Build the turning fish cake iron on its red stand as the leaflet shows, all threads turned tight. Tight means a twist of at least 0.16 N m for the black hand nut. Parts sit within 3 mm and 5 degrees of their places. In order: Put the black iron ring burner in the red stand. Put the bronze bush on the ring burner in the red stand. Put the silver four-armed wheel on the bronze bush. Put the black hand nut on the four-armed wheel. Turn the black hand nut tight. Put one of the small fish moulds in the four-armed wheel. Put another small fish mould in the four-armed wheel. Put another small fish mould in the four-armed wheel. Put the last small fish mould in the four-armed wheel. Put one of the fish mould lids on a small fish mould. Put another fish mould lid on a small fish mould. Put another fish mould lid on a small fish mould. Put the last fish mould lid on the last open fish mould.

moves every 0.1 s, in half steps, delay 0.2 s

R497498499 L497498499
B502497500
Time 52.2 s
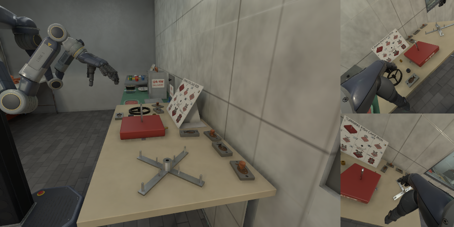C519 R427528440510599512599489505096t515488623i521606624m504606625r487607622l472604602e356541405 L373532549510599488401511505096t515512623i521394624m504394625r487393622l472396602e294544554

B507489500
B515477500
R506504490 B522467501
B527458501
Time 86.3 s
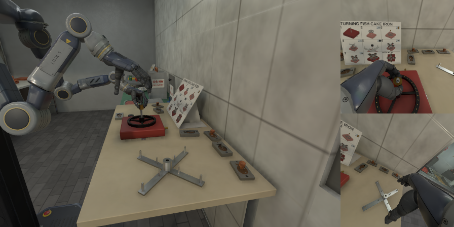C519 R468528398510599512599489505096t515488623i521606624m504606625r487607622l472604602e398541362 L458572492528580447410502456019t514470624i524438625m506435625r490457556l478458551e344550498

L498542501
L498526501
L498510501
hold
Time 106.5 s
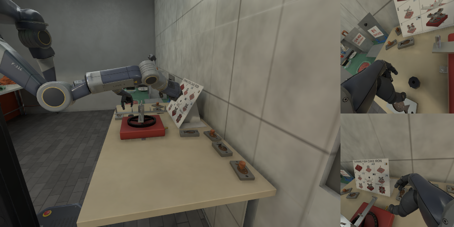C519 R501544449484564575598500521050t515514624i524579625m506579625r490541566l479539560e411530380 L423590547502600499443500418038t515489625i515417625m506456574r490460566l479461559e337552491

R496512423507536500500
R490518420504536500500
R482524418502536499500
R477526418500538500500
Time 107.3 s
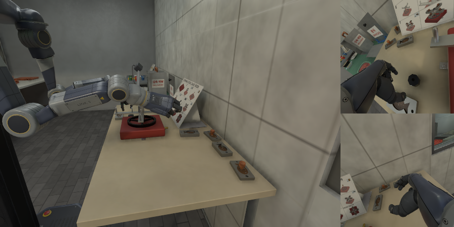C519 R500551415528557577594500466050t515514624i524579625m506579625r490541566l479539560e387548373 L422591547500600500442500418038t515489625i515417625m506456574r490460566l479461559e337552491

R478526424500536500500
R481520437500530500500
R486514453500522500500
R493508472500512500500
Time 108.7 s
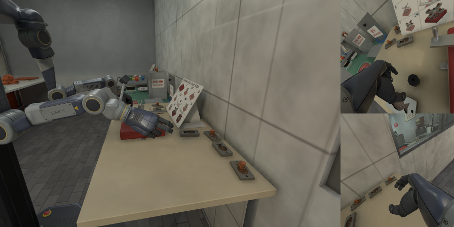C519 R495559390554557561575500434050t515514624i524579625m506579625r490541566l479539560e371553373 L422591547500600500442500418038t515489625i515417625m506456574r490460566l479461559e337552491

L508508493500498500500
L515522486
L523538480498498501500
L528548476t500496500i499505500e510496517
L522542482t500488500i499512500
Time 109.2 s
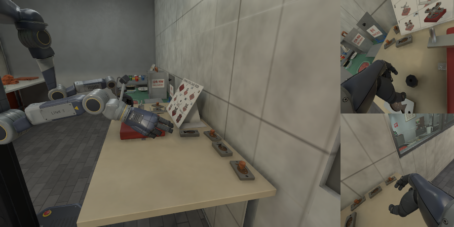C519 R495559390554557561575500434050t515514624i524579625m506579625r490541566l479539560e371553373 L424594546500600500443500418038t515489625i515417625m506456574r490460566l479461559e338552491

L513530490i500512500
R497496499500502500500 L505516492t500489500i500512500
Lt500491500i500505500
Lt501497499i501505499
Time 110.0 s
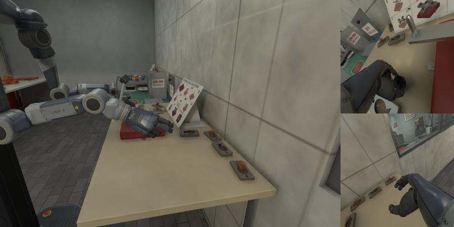C519 R495559390555557561574500433050t515514624i524579625m506579625r490541566l479539560e371553373 L429604542500600499444499417021t515479624i515429625m506456574r490460565l478461559e340551494

Lm500500497r500500497
L497496499i503523493m500500497r500500497l500500498
L498480501m500500497r500500497l500500498
L499460498
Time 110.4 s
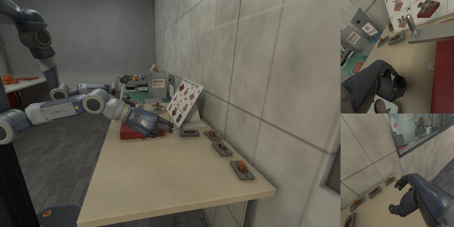C519 R495559390555557561574500433050t515514624i524579625m506579625r490541566l479539560e371553373 L429604542500600499444499417020t515478624i515430625m506456569r490460561l479460555e340551493

L501434495500498500500m500500497r500499498l500499498
L505416488500494500500
L510406478500490500500t502477494m500500497r500499498
L517406466500488500500e529486534
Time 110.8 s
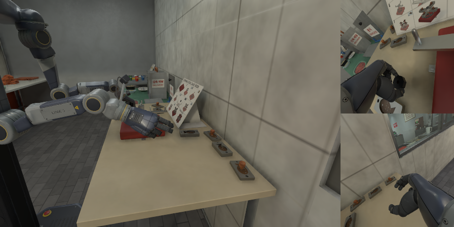C519 R495559390555557561574500433050t515514624i524579625m506579625r490541566l479539560e371553373 L429596541500600499444499417020t515478624i515430625m506456566r490460558l479460552e340551494

L524410458500484500500e541480541
L527414451500480500500m500499499r499499499l500499499
L530420445500478500500
L532424439498478501500
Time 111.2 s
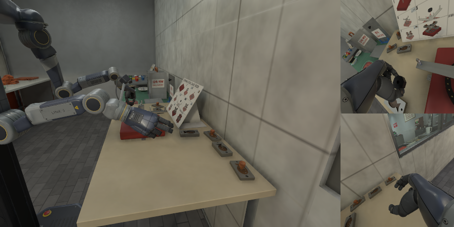C519 R495559390555557561574500433050t515514624i524579625m506580625r490541566l479539560e371553373 L433576535500600500452500412020t515478624i515430625m506456563r490459557l478459552e346549500

L536428435498476501500
L538436431500472500500
L541450424500468500500
L544460421500468500500
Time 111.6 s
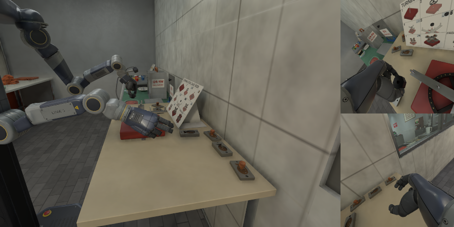C519 R495559390555557561574500433050t515514624i524579625m506579625r490541566l479539560e371553373 L440559522500600499468500405020t515478624i515430625m506455562r490458556l478458551e361542505

L537476434500476500500e571482435
L527492451500482500500e545504408
L518502459498484501500e531504412
L519504458500482500500e530494424
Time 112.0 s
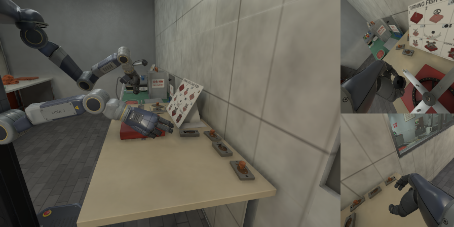C519 R495559390555557561574500433050t515514624i524579625m506579625r490541566l479539560e371553373 L450551507501600500490500401020t515478624i515430625m506455562r490458556l478458551e379536497

L528510449500480500500e535482430
L528518446500480500500e533478438
L520526463500486500500e517488458
L508526482502492499500
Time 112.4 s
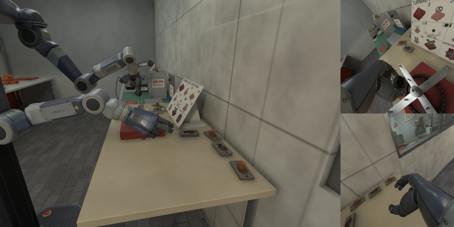C519 R495559390555557561574500433050t515514624i524579625m506579625r490541566l479539560e371553373 L455552497500600499504499400020t515478624i515430625m506455562r490458556l478458551e386535480

L500518496
L497508502
hold
hold
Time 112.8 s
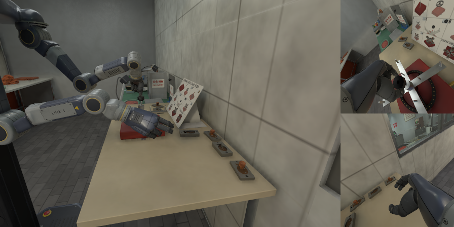C519 R495559390555557561574500433050t515514624i524579625m506579625r490541566l479539560e371553373 L458557491500600500511500401020t515478624i515430625m506455562r490458556l478458551e388534474

hold
L497500499
L497502502
L495504503
L495506503497500499500
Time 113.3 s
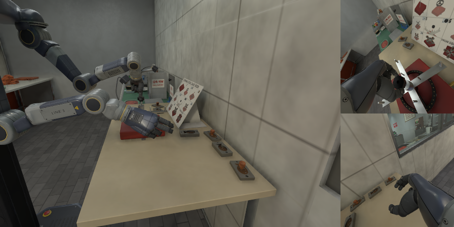C519 R495559390555557561574500433050t515514624i524579625m506579625r490541566l479539560e371553373 L458558492500600500511500401020t515478624i515430625m506455562r490458556l478458551e388534474

L497506502
L497506502
L497508502
L498508501
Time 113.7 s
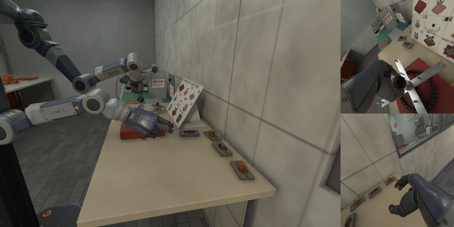C519 R495559390555557561574500433050t515514624i524579625m506579625r490541566l479539560e371553373 L458559492501600499511499401020t515478624i515430625m506455562r490458556l478458551e387535474

L497508499
L497508499
L497508499
L498508501
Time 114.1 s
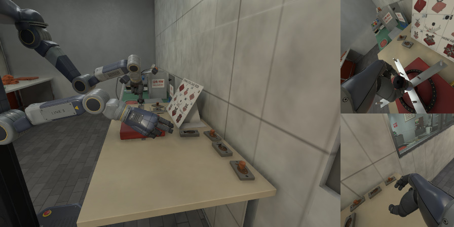C519 R495559390555557561574500433050t515514624i524579625m506579625r490541566l479539560e371553373 L458561492500600499511499401020t515478624i515430625m506455562r490458556l478458551e386535474

L498508501
hold
hold
L498502501500544500500
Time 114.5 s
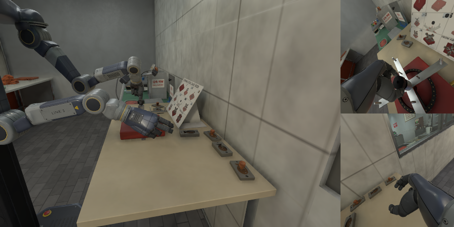C519 R495559390555557561574500433050t515514624i524579625m506580625r490541566l479539560e371553373 L458563492501600499511499401020t515478624i515430625m506455562r490458556l478458551e386536474

L498502501502588499500t502479495i503521494r500499500
L496500500501604497500t502480495i503520494
L496502500499604498500t502481496i503519495
L497502499500606500500t500482496i502519495
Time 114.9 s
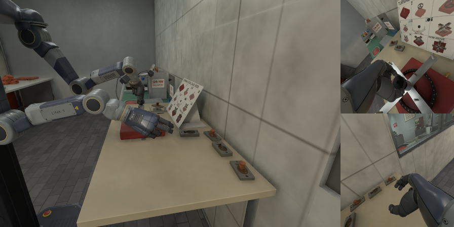C519 R495559390555557561574500433050t515514624i524579625m506579625r490541566l479539560e371553373 L458563492500600499480499402020t515478624i515430625m506455562r490458556l478458551e379541477

L497500499502606499500i502518495
L497502499501606497500t500483496
L496502500501604497500
L496500500501604497500
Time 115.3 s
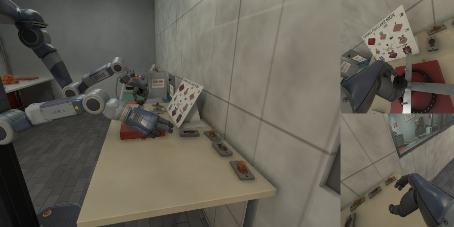C519 R495559390555557561574500433050t515514624i524579625m506579625r490541566l479539560e371553373 L458563492500600499416499445020t517478624i515430625m506455562r490457556l478458551e366548483

L496500500499606498500
L496500500499606498500
L496500500499606498500
L496500500499606498500t499484496
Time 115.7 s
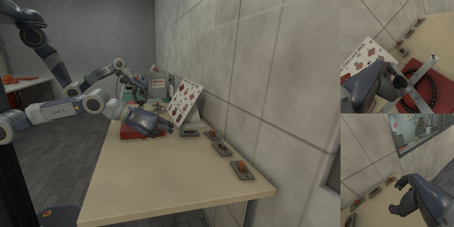C519 R495559390555557561574500433050t515514624i524579625m506579625r490541566l479539560e371553373 L458563492500600500402500520020t516477624i515429625m506455562r490457556l478458551e365547489

L496500500499606498500t499488498i502514497
L496500500500606500500t500496499i501505499
L497500502500598500500t501501500i500499500
L497500502499560498500t501502500i500498500
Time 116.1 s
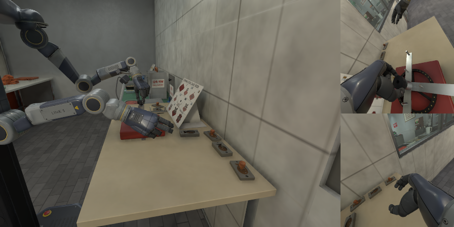C519 R495559390555557561574500433050t515514624i524579625m506579625r490541566l479539560e371553373 L458563492501600499445501584020t516477624i515429625m506455562r490457556l478458551e376537499

L496500500499522498500t500504500i500498500
Lt500505500i500497500
Lt500505500i501495500m500501505r500500503l500502504
Lt499504500m500501506r500501504l500501503
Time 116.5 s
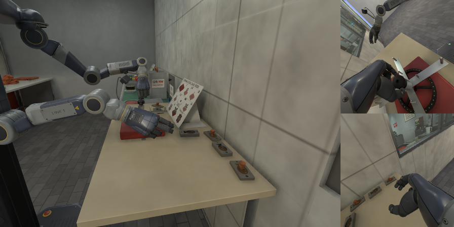C519 R495559390555557561574500433050t515514624i524579625m506580625r490541566l479539560e371553373 L458564492501600499489501599024t516480624i514426625m506455562r490457556l478458551e386527503

Lm500499507r500502507l501502506
Lm500500506l501500503
Lm500501505r500499503l500500503
L497498499500474500500r500500502l500500502
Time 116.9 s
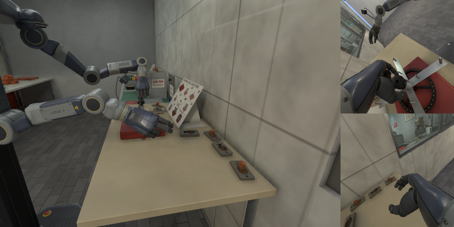C519 R495559390555557561574500433050t515514624i524579625m506580625r490541566l479539560e371553373 L457564492501600499489501599032t516485624i515421625m506456568r490459561l478460555e386527503

L497498499500430500500i500501500m500500502r500500502
L497500499500402500500
L497498499498392501500r500501501l501500501
L497498499498390501500
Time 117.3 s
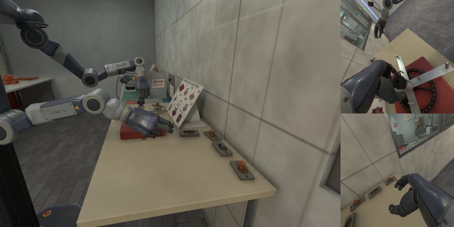C519 R495559390555557561574500433050t515514624i524579625m506579625r490541566l479539560e371553373 L458564492501600499466501594032t515485624i515421625m506457574r490459565l478460558e381533502

L499498498498390501500l500501501
L499500498499392503500
L499500498501392502500
L499498498501390502500
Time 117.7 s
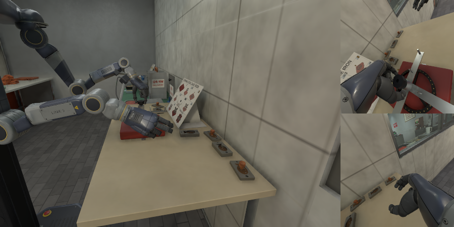C519 R495559390555557561574500433050t515514624i524579625m506579625r490541566l479539560e371553373 L457564492501600499408501539031t515485624i515422625m506456574r490460566l479461559e366545492

L498498497500390500500
L499500498501392502500
L501500497501392502500e553478483
L501500497501390502500
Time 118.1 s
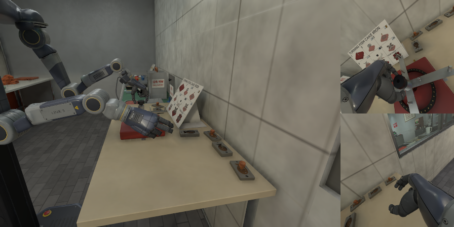C519 R495559390555557561574500433050t515514624i524579625m506579625r490541566l479539560e371553373 L457564492501600498409500459031t515485624i515422625m506456574r490460566l478461560e363549483

L500500500499390503500
L497498499500390504500t500492500i500508500
L497498499500390504500t500498500i500502500
L498496497499414503500t500493499i500507499m500500499r500500499l501499499
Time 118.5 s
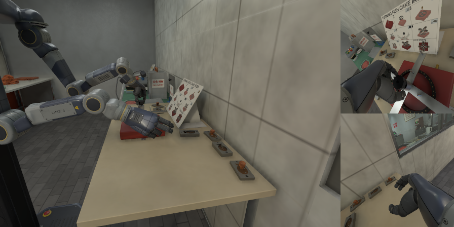C519 R495559390555557561574500433050t515514624i524579625m506579625r490541566l479539560e371553373 L458564493502600498468499405031t515485624i515422625m506456574r490460566l478461560e376543478

L496496498501460502500t500488498i501511498m500500497r500500497l501500497
Lt501483497i502516497l501500497
L496498500500500500500m500500497r500500497l501500497
Lt501483497i502515497m500500497r500500497l501499497
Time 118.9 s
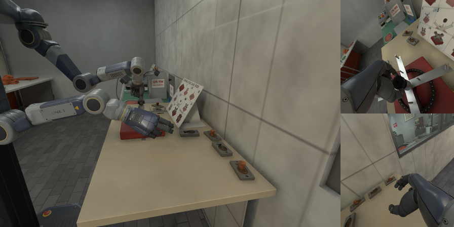C519 R495559390555557561574500433050t515514624i524579625m506580625r490541566l479539560e371553373 L458564492501600499527499404021t515479624i515428625m506456573r490460565l479461558e389533473

L498500501500524500500m500500497r500500497
L498500501500568500500i501515496m500500497r500500497l500500498
L497500502500600500500m500500497r500499497l500500498
L497500502502610499500
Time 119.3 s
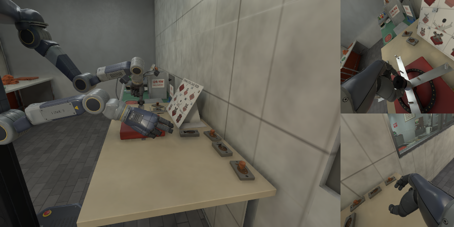C519 R495559390555557561574500433050t515514624i524579625m506579625r490541566l479539560e371553373 L458564492501600499520499402020t516478624i516429625m506456569r490460561l479460555e387534473

L497500502501610497500m500500497r500499498l500499498
L496500500501610497500
L497500499501610497500
L498500501502610499500t499485496i502516496m500499498r499499499l500499499
